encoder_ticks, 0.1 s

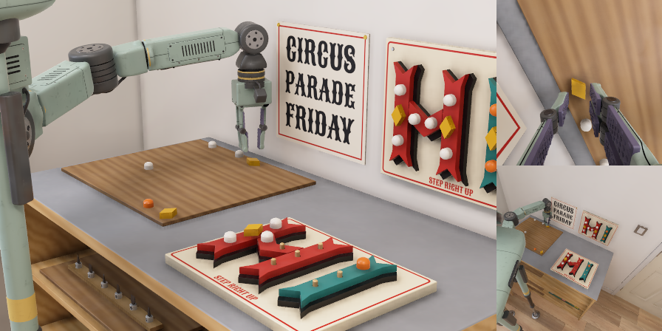R joints -13 98 87 62 84 97 89, 838 -207 65, 0 0 -100, -66 75 0, 29. Torso joints 615. Base. Camera -750 -964 556, 86 42 -30, 43 -90 -1
1902,3162,3033,2757,3009,3147,3056,29,615,0,0,2048

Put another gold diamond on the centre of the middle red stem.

1901,3161,3034,2760,3011,3145,3048,29,615,0,0,2048
